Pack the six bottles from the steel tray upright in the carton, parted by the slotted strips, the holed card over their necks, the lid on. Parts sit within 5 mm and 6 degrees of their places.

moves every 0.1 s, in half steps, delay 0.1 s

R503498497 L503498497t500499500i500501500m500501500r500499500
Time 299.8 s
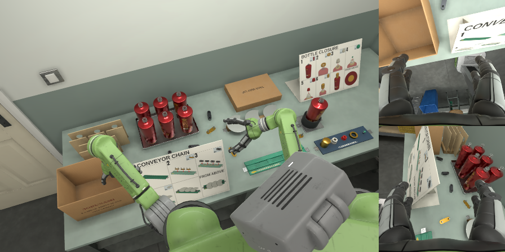C555 R538755412417556503490479597126t518426647i518574647m482574647r482426647e596725333 L421750361500600500600500507126t518574647i518426647m482426647r482574647e473715311

R508492503500502497500 L507508502500500497500t500494500i500506500m500506500r500494500
R518482511500508494500 L512524508502498493500t500488500i500512500m500512500r500488500
R530474519502514490500 L519534513502498490500t500489500i500511500m500511500r500489500
R541474523499518487500 L520536514504498489500t500491500i500511500m500511500r500489500
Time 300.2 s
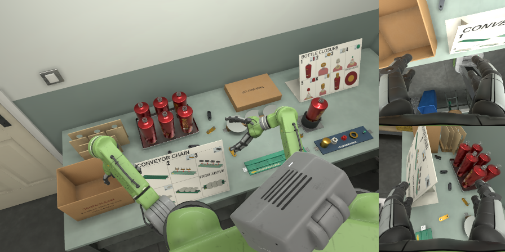C555 R540752414419559506493480598126t518426647i518574647m482574647r482426647e596724333 L423754362503600500600497508113t518564647i518436647m482436647r482564647e473716311

R549476526500522484500 L517522520505504493500t500494500i500511500m500511500r500489500
R553478528500524484500 L515500529507516499500t500495500i500511500m500511500r500489500
R556480528501526486500 L514482541510528505500t500495500i500511500m500511500r500489500
R558482527499526487500 L517476547511534506500t500493500i500511500m500511500r500489500
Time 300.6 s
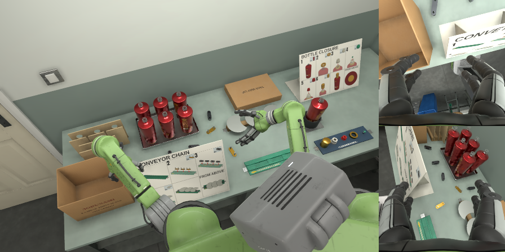C555 R550748420428567518506480598126t518426647i518574647m482574647r482426647e598721333 L426757368507600503600493501091t518556647i518449647m482449647r482551647e473719313

R561486524501528489500 L519474552514538507500t500492500i500511500m500511500r500489500
R561484521501528489500 L523472557515542508500t500492500i500512500m500512500r500489500
R561488519499528490500 L528470560515546511500t500491500i500512500m500512500r500488500e505500524
R561490516499528490500 L531470560515550511500t500491500i500512500m500512500r500488500e507496523
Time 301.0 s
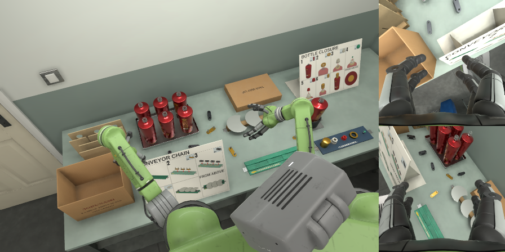C555 R563745426438572531523479595126t518426647i518574647m482574647r482426647e600720331 L430752380503599511596500472067t518546647i518463647m482463647r482538647e473719317

R563500514498528491500 L534470561516552512500t500491500i500505500m500505500r500495500e508494522
R563512509495528491500 L537472561516552512500t500489500i500505500m500505500r500495500e510494521
R563518506493528492500 L538474559516552512500i500501500m500501500r500499500e510496521
R564518503495528494500 L541476557515552511500t500493498i500515496m500515496r500485496
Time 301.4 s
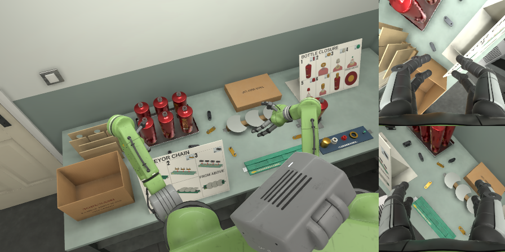C555 R576746429450577540541480589126t518426647i518574647m482574647r482426647e602720330 L437746393501598520579512439046t518533647i518471647m482471647r482529647e475718322

R562518502495528494500 L543476553516552512500t500497500i500502500m500502500r500498500
R562516499495528494500 L545478551516552512500t500494499i500506499m500506499r500494499
R563516496493528495500 L546482550515552514500t500498500i500495501m500495501r500505501
R564514495495528497500 L548484549513552515500
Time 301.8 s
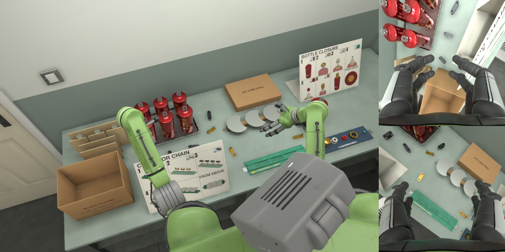C555 R590750429462580546557481580126t518426647i518574647m482574647r482426647e603721327 L445742405502595530549525417033t518527646i518478646m482478646r482523646e477719326

R566514493496528495500 L546486547514554517500t500501501
R565512489496528495500 L546490544514554517500
R562508486497530497500 L547492542516554518500
R561504484499530496500 L545496540516554518500
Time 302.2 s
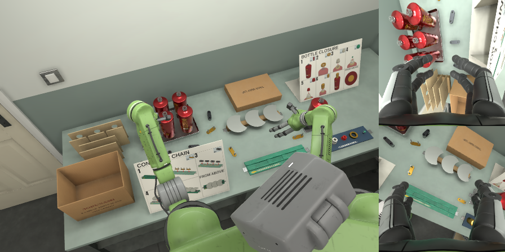C555 R603753428473582550572482567126t518426647i518574647m482574647r482426647e605722324 L455740416504593538511537408037t518527647i518474646m482474646r482526646e479721331

R561496482499528496500e502502490 L543500540517554520500e510530521
R560486477502528496500 L541504538517554522500
R556480476505528496500 L537508537517554525500
R549478474506526498500 L534510536518554527500
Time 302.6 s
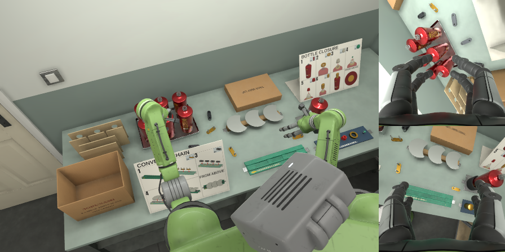C555 R615752425484583554582481553126t518426647i518574647m482574647r482426647e606723320 L463740424506589545474545415037t518527647i518474646m482474646r482527646e482727335

R543476476506522498500 L527516535518552530500
R537478479505518496500 L522522534518550532500
R533478480505516496500 L516526531519550537500
R527476482506514498500 L509528526517548541500
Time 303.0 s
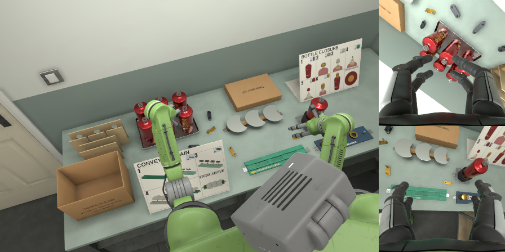C555 R625747420496580559590477537126t518426647i518574647m482574647r482426647e606726315 L469744433506584554432543441037t518527647i518474646m482474646r482527646e484732337

R522478483504512499500 L503530519514546541500
R521478484504512499500 L498530513513542539500
R518478484503510497500 L495532507511536538500
R514478485505508496500 L494530502508528533500
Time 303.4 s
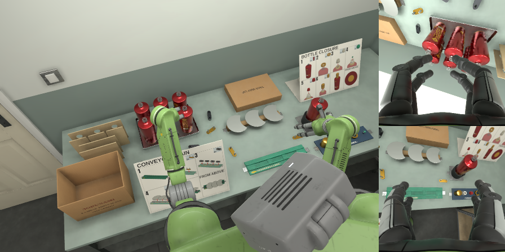C555 R630743417503578562593475528126t518426647i518574647m482574647r482426647e606727313 L470750437501579561408524471037t518527647i518474646m482474646r482527646e486739335

R512478487506508498500 L493524501505524527500
R512480490504506499500 L494522500504520523500
R511480491504506499500 L495520497504516520500
R511482491503506497500 L499520496502514517500
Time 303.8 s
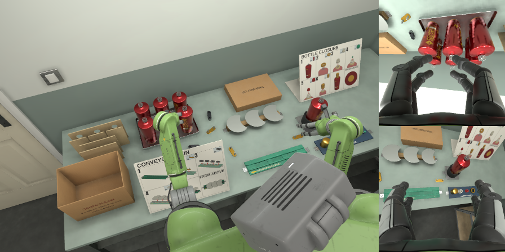C555 R633739415507576564593473523126t518426647i518574647m482574647r482426647e606728311 L468756438497577564401507487037t518527647i518474646m482474646r482527646e488743333

R508486491 L499512496502510511500
hold
hold
hold
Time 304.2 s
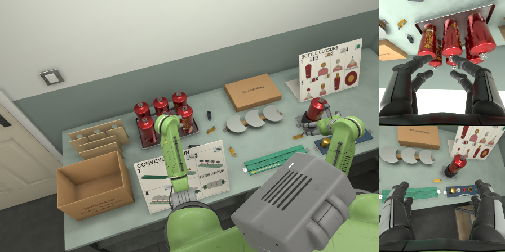C555 R634737414509576565594471520126t518426647i518574647m482574647r482426647e606728311 L468758438495576565400500493037t518527647i518474646m482474646r482527646e489746331

hold
hold
hold
R500498494 L499496496
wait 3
B501499500
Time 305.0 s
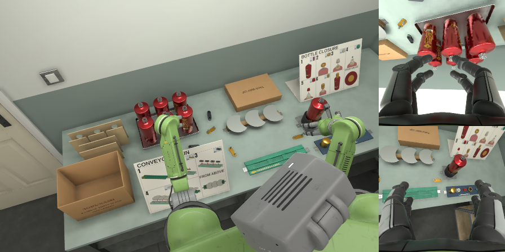C555 R634736414509576565594471520126t518426647i518574647m482574647r482426647e606728311 L468758437496576565400500493037t518527647i518474646m482474646r482527646e488745330

B507496501
B518489502
B530482504
B540476505
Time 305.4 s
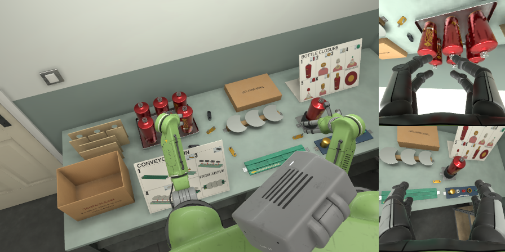C555 R635735417509575565593471520126t518426647i518574647m482574647r482426647e607728314 L469757440496576565400501493037t518527647i518474646m482474646r482527646e490745334

R509508513 B547473506
B550471506
B549471506
B544474506
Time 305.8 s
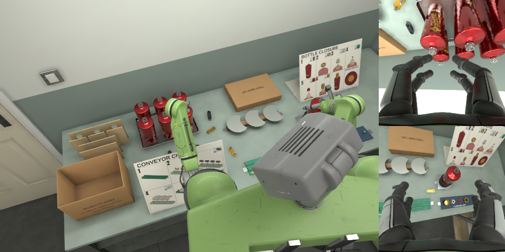C555 R644737442508576565593472522126t518426647i518574647m482574647r482426647e616728335 L477758461494576564400500491037t518527647i518474646m482474646r482527646e498745352

R497492487503500500500 B536479505
B525485503
R495494488 B513492501
hold
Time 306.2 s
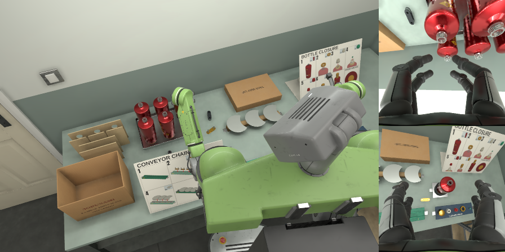C555 R649737457507575565593472523126t518426647i518574647m482574647r482426647e623728351 L482758475493576564401500490037t518527647i518474646m482474646r482527646e505746367

hold
hold
hold
hold
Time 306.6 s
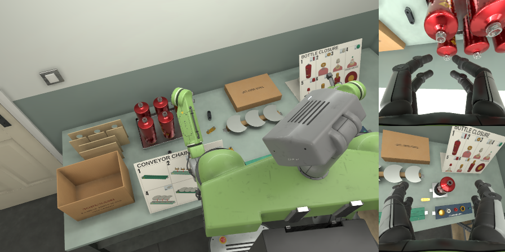C555 R648736455507575566593471523126t518426647i518574647m482574647r482426647e623728352 L481757473493576565401500490037t518527647i518474646m482474646r482527646e506746368

L504502505
hold
hold
hold
